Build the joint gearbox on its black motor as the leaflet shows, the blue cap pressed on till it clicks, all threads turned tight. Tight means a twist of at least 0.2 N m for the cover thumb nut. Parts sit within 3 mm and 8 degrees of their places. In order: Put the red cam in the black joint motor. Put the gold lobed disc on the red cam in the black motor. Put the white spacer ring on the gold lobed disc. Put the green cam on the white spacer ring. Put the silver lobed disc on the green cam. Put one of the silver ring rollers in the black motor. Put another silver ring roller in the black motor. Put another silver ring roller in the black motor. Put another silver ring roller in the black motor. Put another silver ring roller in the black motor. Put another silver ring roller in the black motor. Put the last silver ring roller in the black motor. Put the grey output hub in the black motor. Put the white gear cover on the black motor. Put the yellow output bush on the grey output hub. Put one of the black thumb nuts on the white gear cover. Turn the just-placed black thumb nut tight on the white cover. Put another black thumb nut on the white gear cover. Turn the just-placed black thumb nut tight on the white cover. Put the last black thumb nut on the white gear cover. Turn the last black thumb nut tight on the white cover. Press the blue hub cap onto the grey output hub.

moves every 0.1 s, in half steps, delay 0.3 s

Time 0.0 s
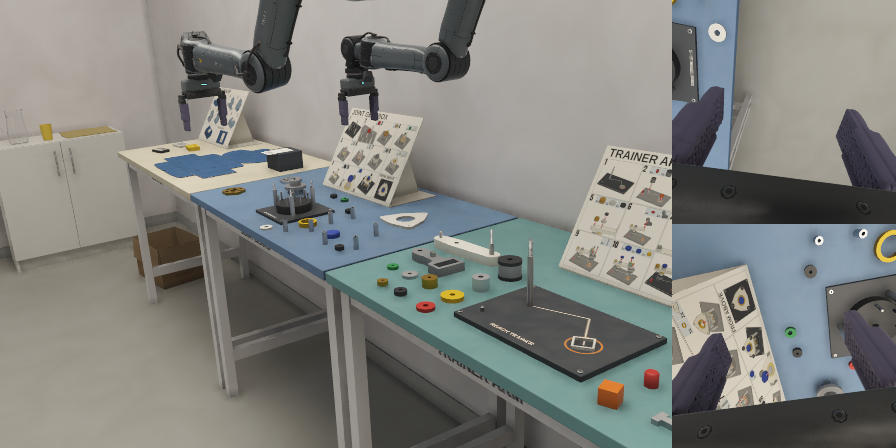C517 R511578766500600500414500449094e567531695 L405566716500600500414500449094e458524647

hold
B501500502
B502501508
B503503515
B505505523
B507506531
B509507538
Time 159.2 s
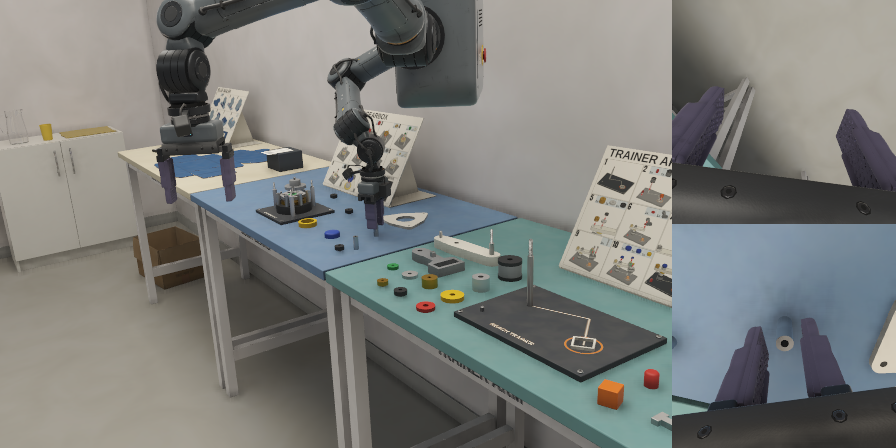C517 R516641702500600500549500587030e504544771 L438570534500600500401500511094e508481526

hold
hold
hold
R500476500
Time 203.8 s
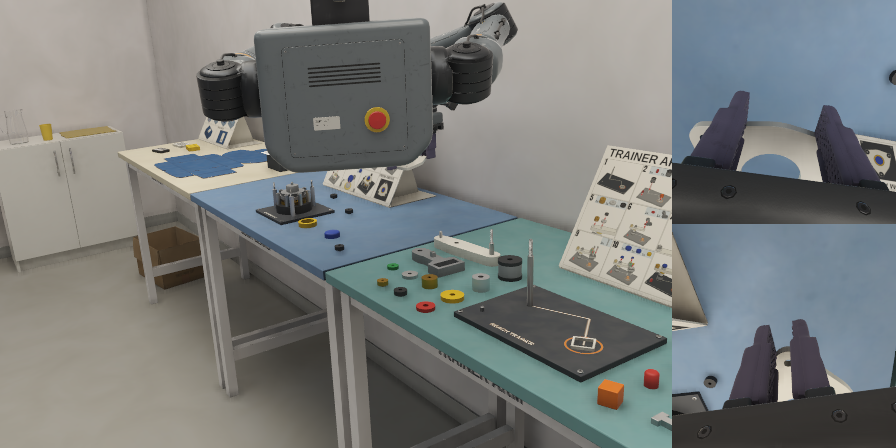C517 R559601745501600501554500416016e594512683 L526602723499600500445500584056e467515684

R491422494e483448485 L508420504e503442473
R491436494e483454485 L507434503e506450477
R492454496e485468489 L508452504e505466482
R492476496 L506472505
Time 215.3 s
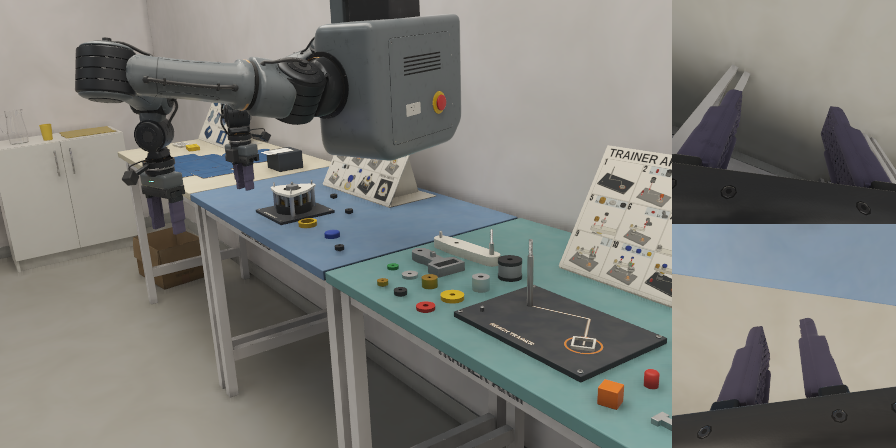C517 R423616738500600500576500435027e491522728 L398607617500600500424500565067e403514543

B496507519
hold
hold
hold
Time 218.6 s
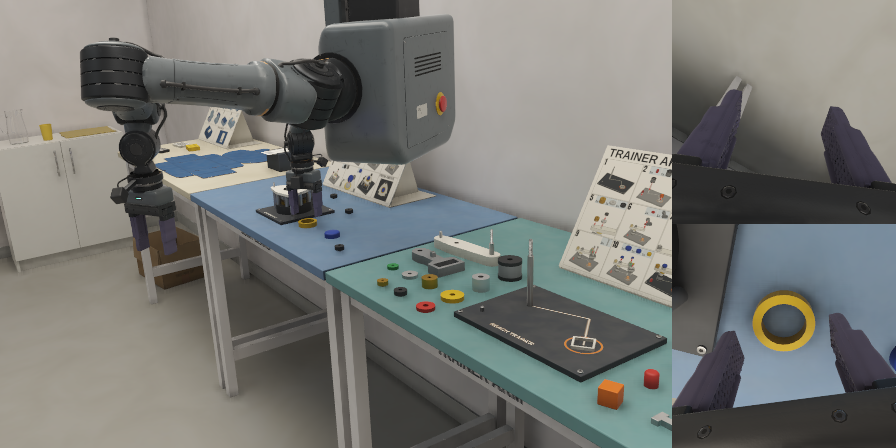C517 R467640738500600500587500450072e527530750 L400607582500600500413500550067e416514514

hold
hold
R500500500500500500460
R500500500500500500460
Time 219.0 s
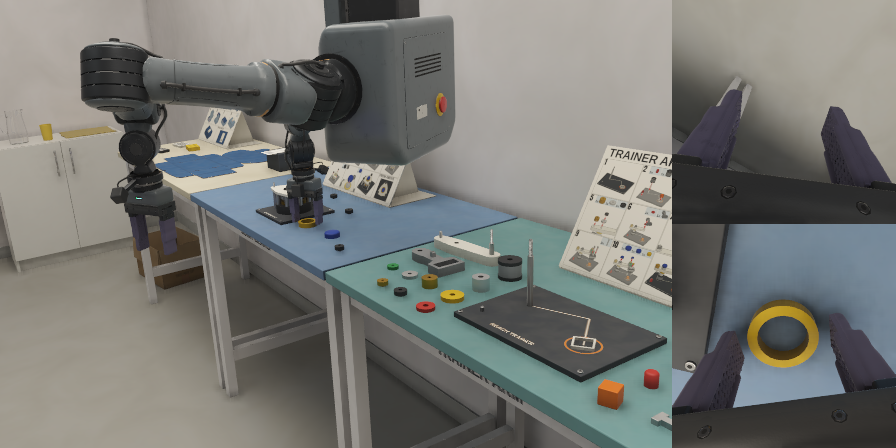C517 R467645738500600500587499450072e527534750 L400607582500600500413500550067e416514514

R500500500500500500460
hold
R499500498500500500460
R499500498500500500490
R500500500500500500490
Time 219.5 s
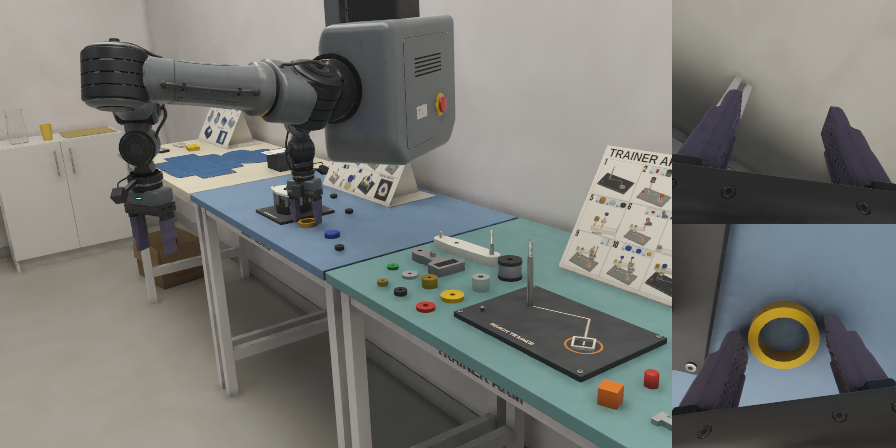C517 R467645738500600500587500450065e527534750 L400607582500600500413500550067e416514514

R501500502500500500490
hold
R500500500
hold
hold
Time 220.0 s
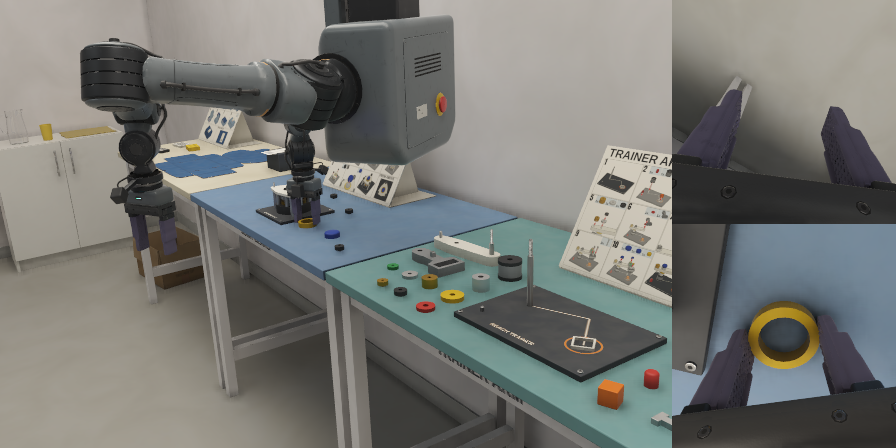C517 R467645738500600500587500450054e527534750 L400607582500600500413500550067e416514514

hold
R500472500
R499442503
R496418515
R489408527
R484410543
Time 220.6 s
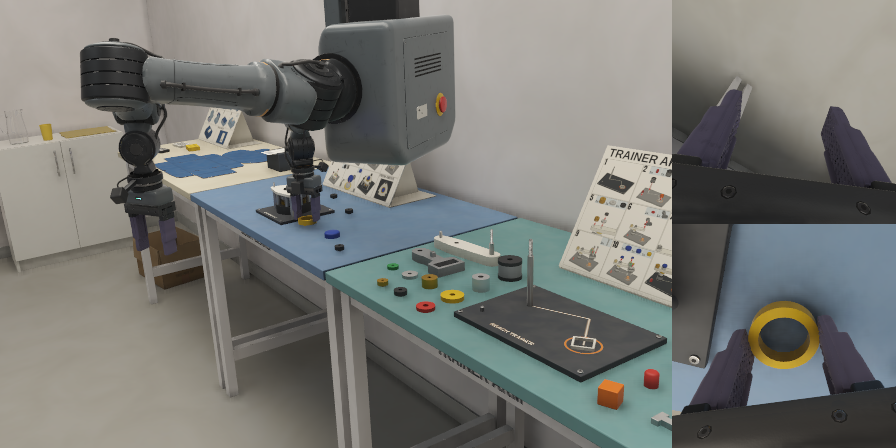C517 R467641738500600500587500450054e528533750 L400607581500600500413500550067e416514514

R479422561e498462497
R475436576e489466495
R472450585e478476493
R469468592
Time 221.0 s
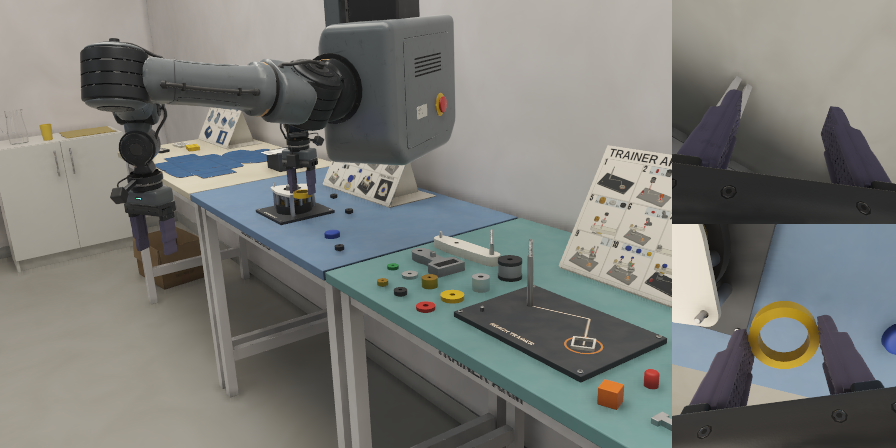C517 R464622745500600500587500450054e532526751 L400607582500600500413500550067e416514514

R467484593
R472508575
R482530554
R491542528
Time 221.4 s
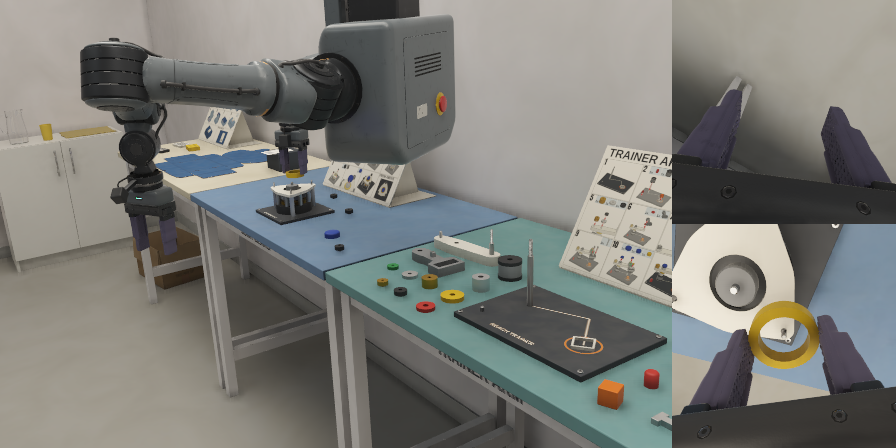C517 R458612765500600499587499450054e527520750 L400607582500600500413500550067e416514514

R497542509
R500526500
hold
R500500500
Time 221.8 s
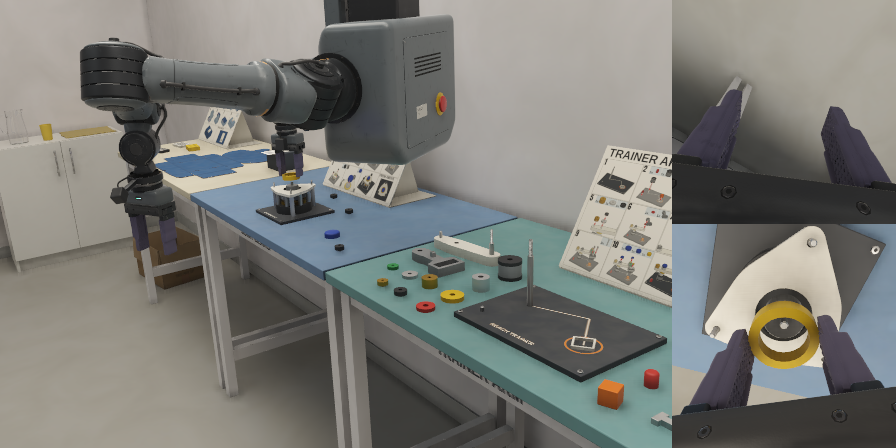C517 R454618775500600500587499450054e518523747 L400607582500600500413500550067e416514514

hold
R500502500
R500504500
R500508500
R500510500501500502500
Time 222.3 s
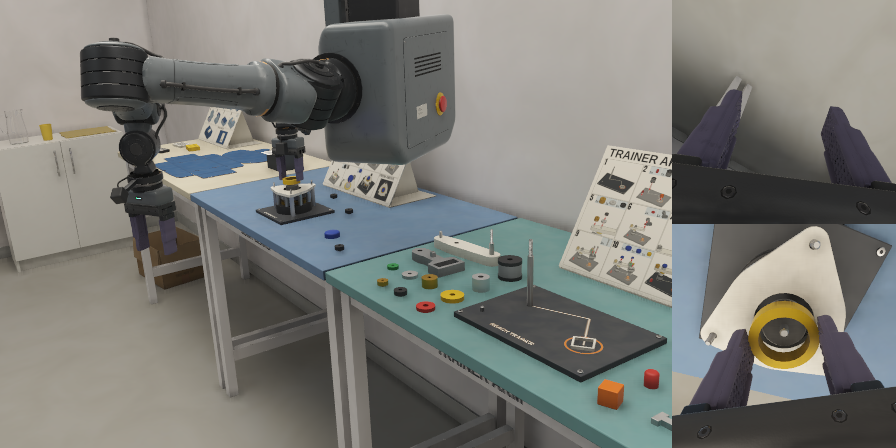C517 R454620775500600500587500450054e518525747 L400607582500600500413500550067e416514514

R500510500503500505500
R500512500506500508500
R500512500504500509500
R500510500502500506500
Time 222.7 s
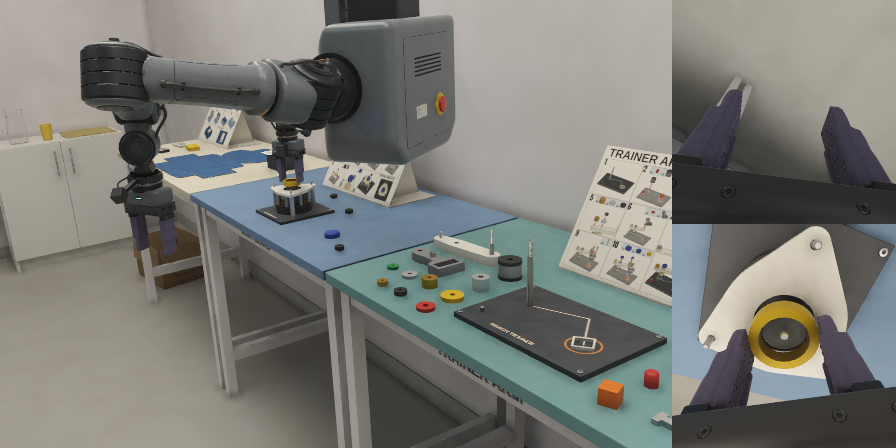C517 R454622775500600500587500450054e518526747 L400607582500600500413500550067e416514514

R500508500
R501504497
R503502498
R503502501498500497500
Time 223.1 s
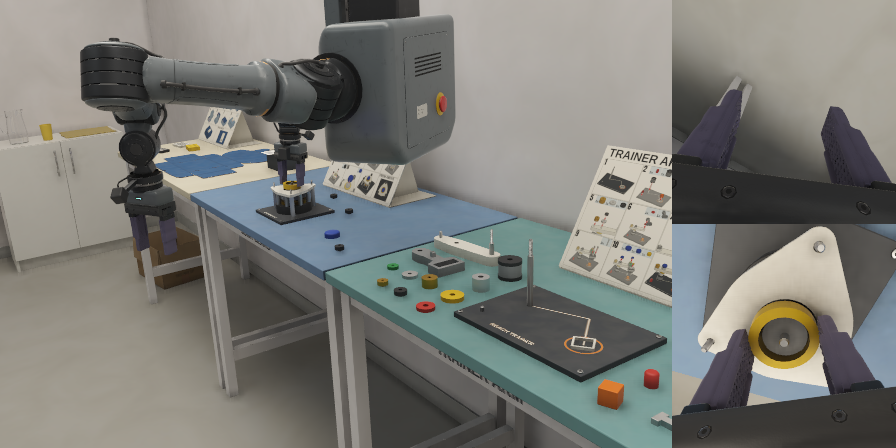C517 R454624775494600503586506450054e522527749 L400607582500600500413500550067e416514514

R500502500495500493500
R497504499497500492500
R498504501497500492500
hold
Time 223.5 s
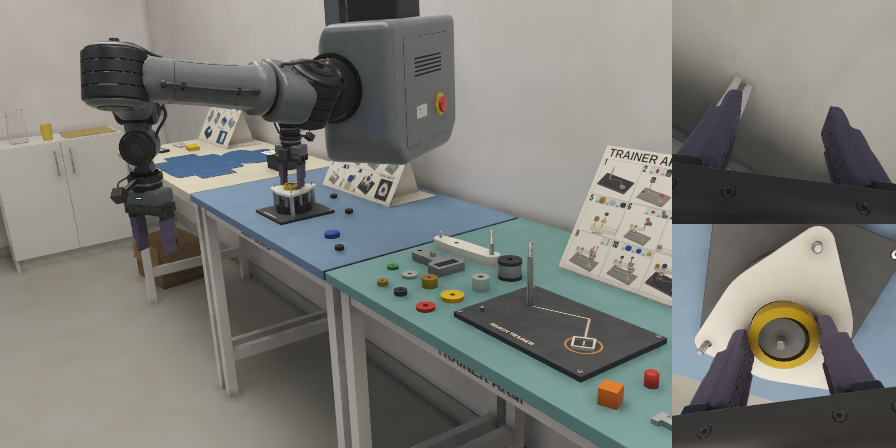C517 R455625775495600503586506450054e522527749 L400607582500600500413500550067e416514514

hold
hold
R500502500
R497506499
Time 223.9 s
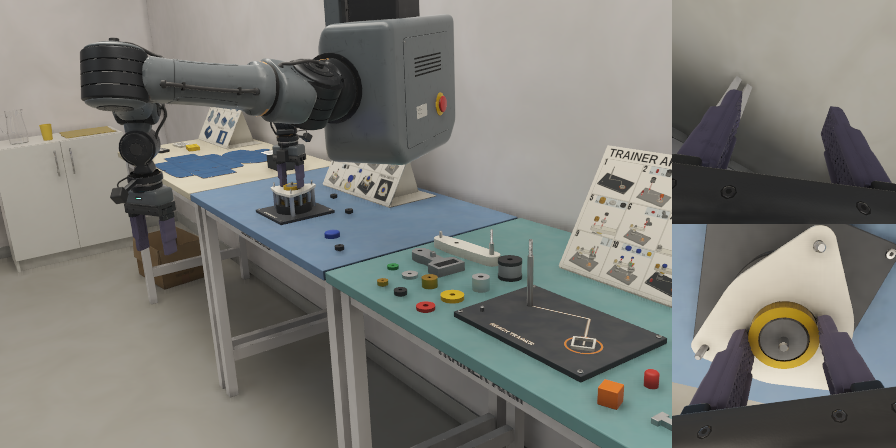C517 R454626775500600500587500450054e517528747 L400607582500600500413500550067e416514514

R497508499
R500506500
hold
hold
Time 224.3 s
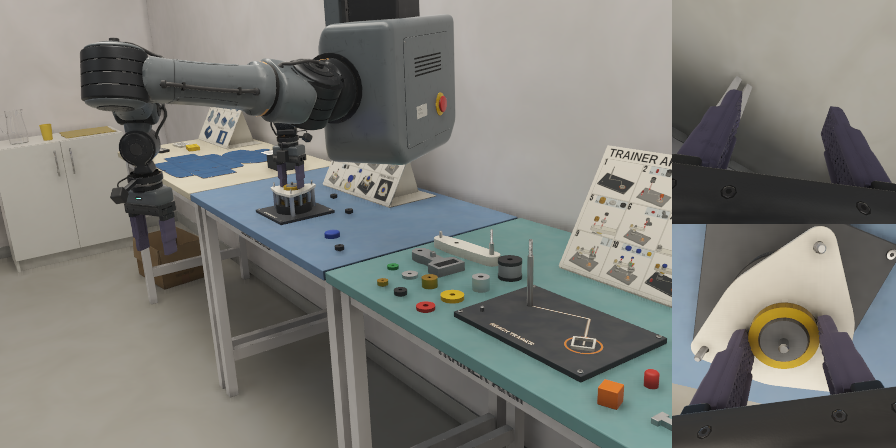C517 R454626775500600500587500450054e517528747 L400607582500600500413500550067e416514514

hold
R500502500500500500510
hold
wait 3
R500500500
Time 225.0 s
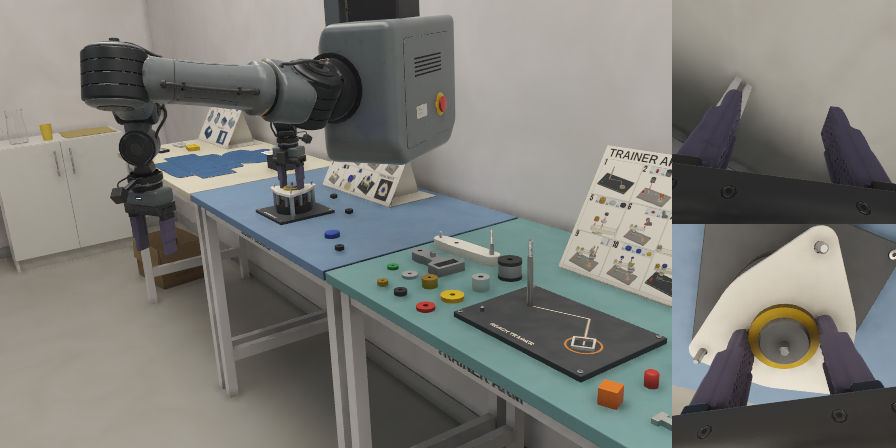C517 R454627775500600500587500450054e517529747 L400607582500600500413500550067e416514514

R500496500
R500480500
R500462500
R498452501e508472502
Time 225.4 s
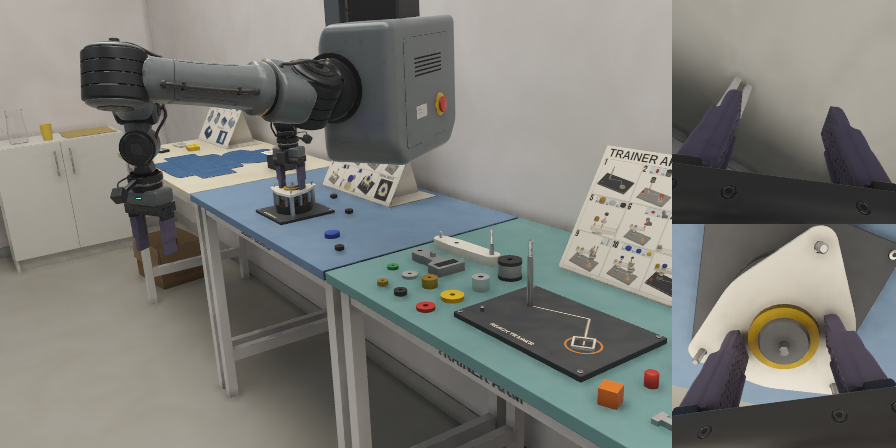C517 R454627775500600500587500450064e517529747 L400607582500600500413500550067e416514514

R500452500e504472499
R500470500e502482499
hold
hold
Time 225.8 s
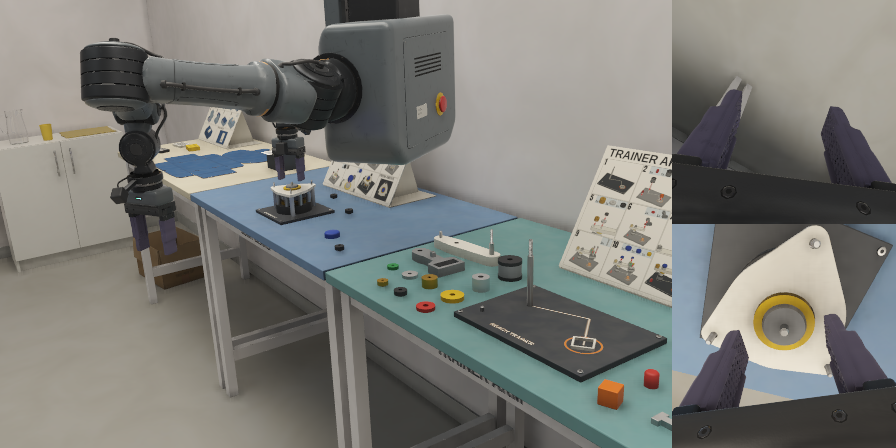C517 R454619775500600500587500450064e518525747 L400607582500600500413500550067e416514514

hold
B500499501
B496495510
B490486527
B484477544
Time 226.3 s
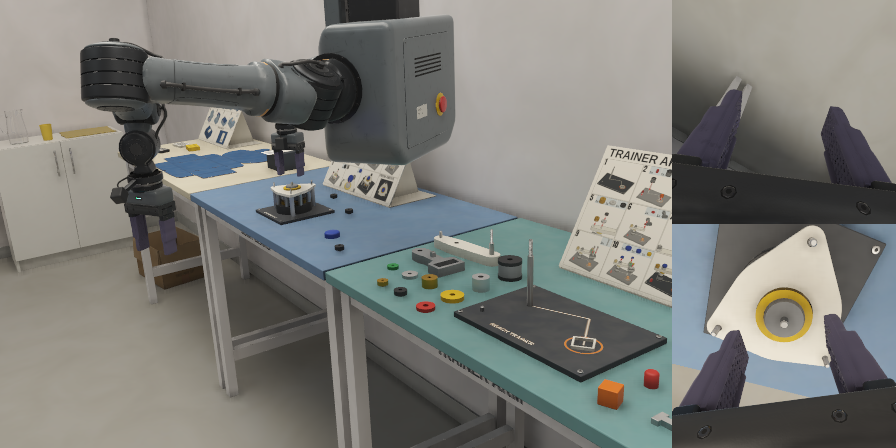C517 R454616775500600500587500450064e518523747 L400607582500600500413500550067e416514514

B480471555
B479468560
B480470557
B483475548
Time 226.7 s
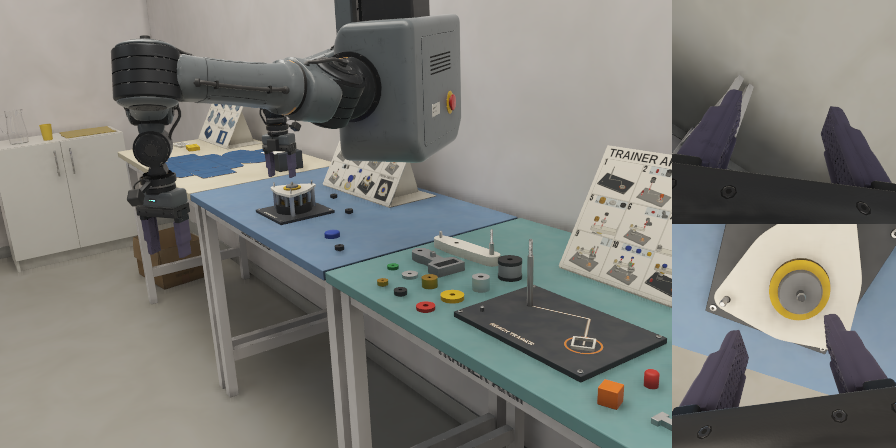C517 R448616772500600500590500457064e514523749 L408607575500600500410500543067e430514509

B489483532
B495493515
hold
hold
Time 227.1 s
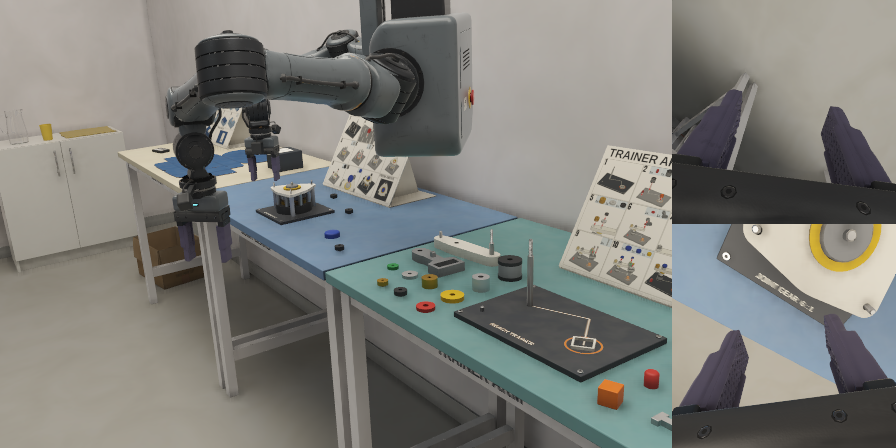C517 R435616763500600500597500474064e504523753 L432607563500600500403500526067e462514502

hold
hold
hold
hold
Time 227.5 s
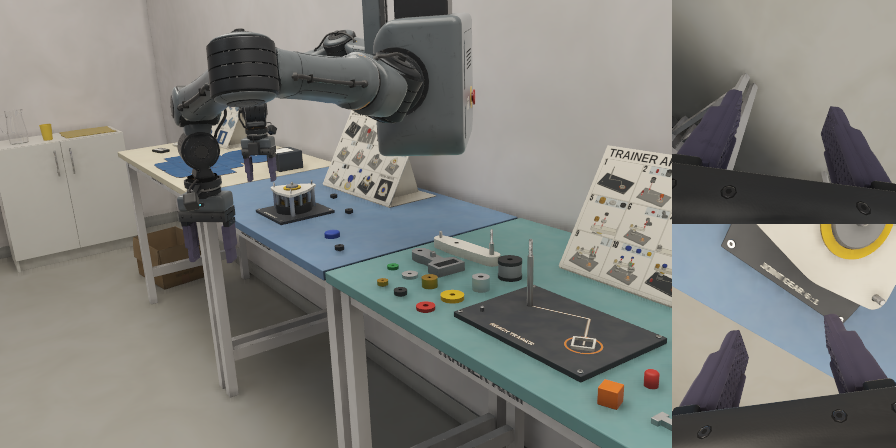C517 R433616762500600500597500475064e502523753 L433607562500600500403500524067e467514501

R519490516500484500478
R541480538500466500500
R560484558500450500500
R574494568500440500500
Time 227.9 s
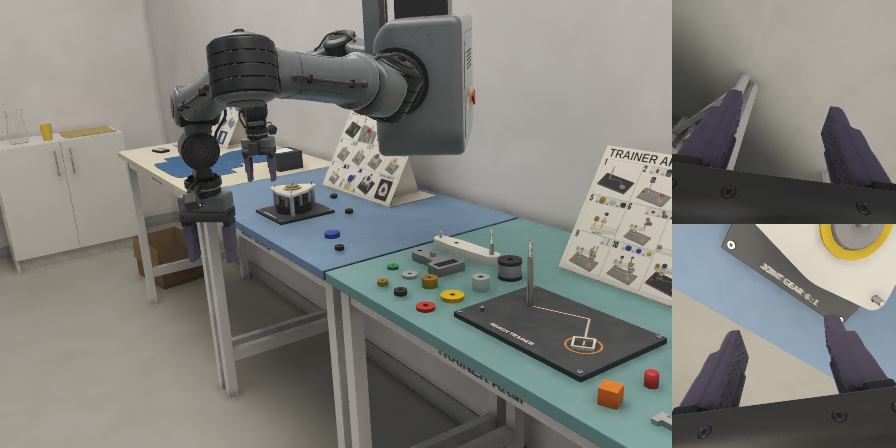C517 R433616763500600500597500477064e502523753 L433607562500600500403500525067e467514501

R578502570500434500500
R579506572500432500500
R579512572500434500500
R579518572500434500500e558518521
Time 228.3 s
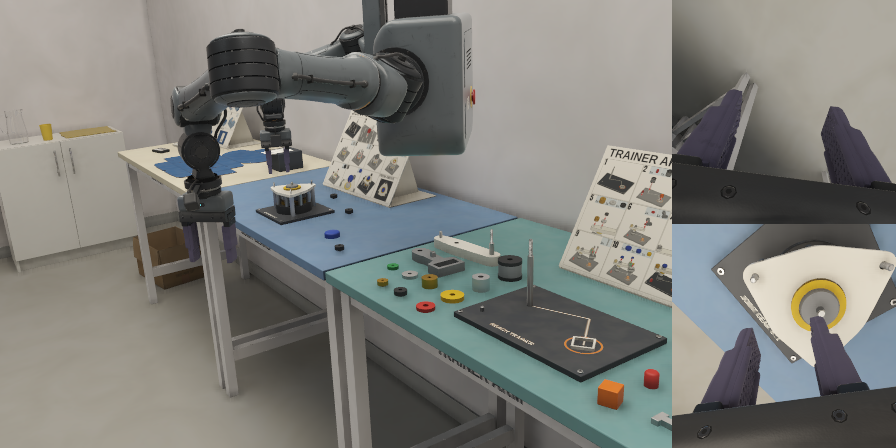C517 R448613776500600500599500517042e514520760 L433607562500600500403500525067e467514501

R576524571502434499500e554526518
R576532571502436499500e546528514
R574542568500438500500e538528510
R568552563500442500500e530532508
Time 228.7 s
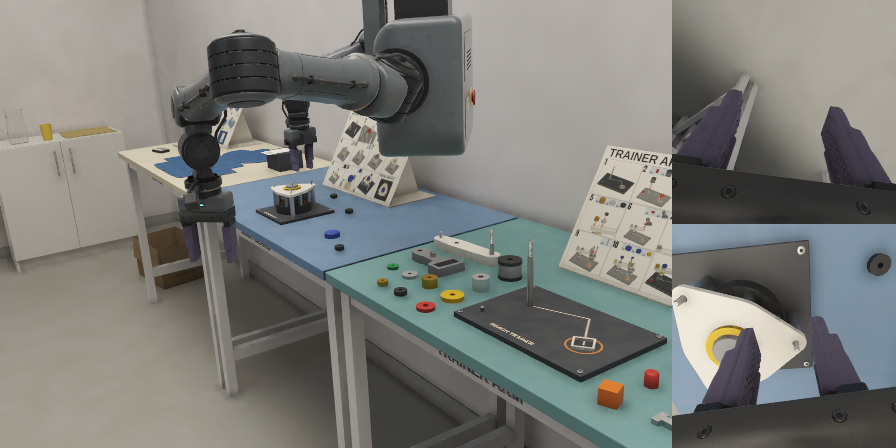C517 R465617792500600500577500563042e528521765 L433607562500600500403500525067e467515501

R555560552500452500500e514536503
R541564538500464500500e503534501
R525558522500478500500
R510546510503490501500
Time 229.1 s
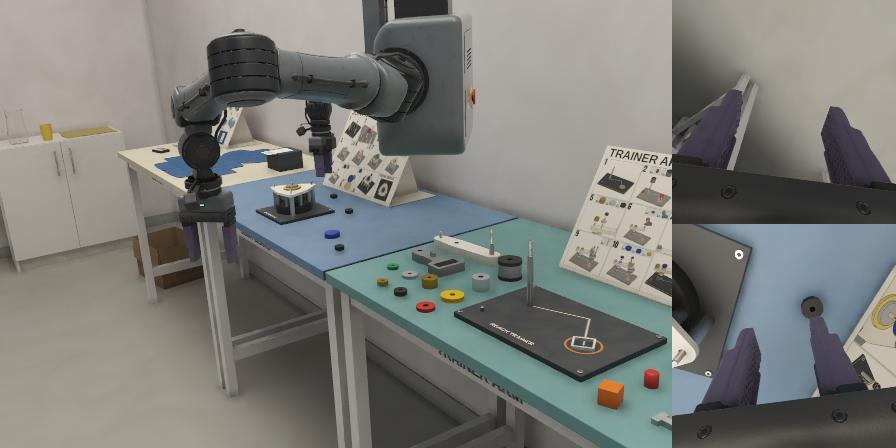C517 R481627806500600500542500591042e537528768 L433607562500600500403500525067e467514501

R502526503
R500508500500500500500
hold
hold
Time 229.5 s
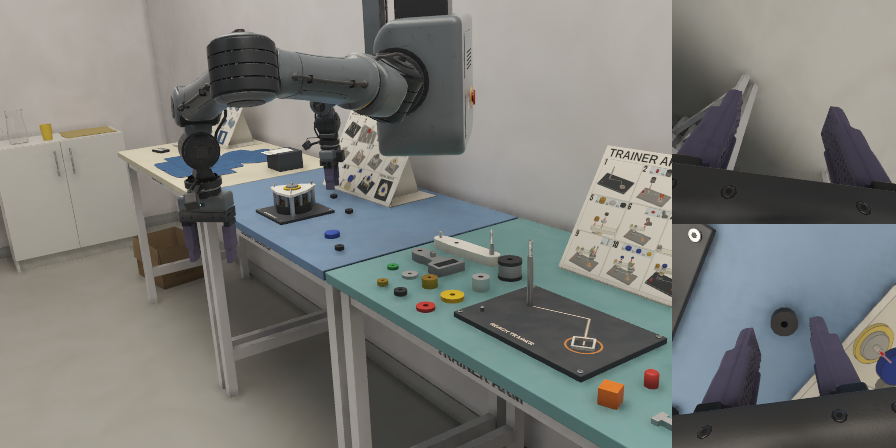C517 R486638811500600500528500596042e536534768 L433607562500600500403500524067e467514501

R500516500
R502532499
R502536499
R500530500
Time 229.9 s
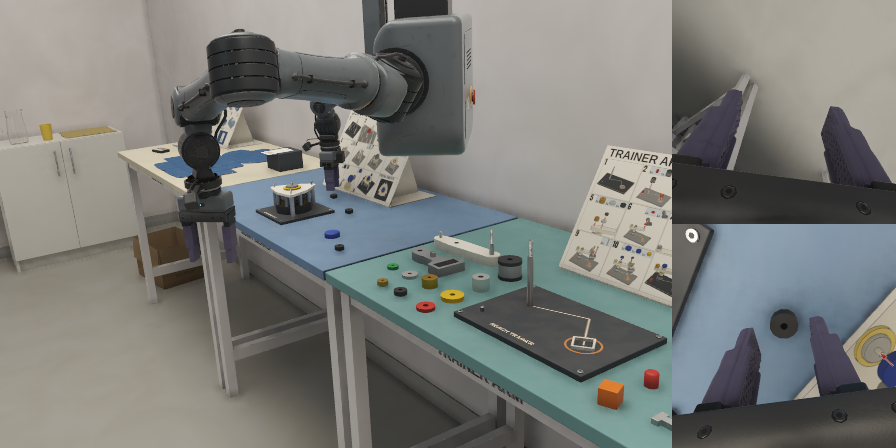C517 R485639811500600500528500596042e535534768 L433607562500600500403500525067e467514501

R500518500
hold
hold
R500500500500500500460
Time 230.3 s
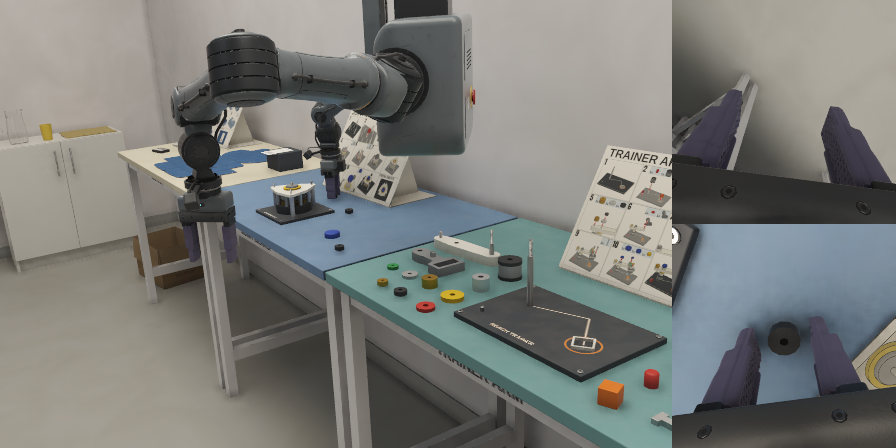C517 R486646810500600500528500596042e533538767 L433607562500600500403500525067e467514501

R500500500500500500460
R500500500500500500460
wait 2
R500500500500500500470
hold
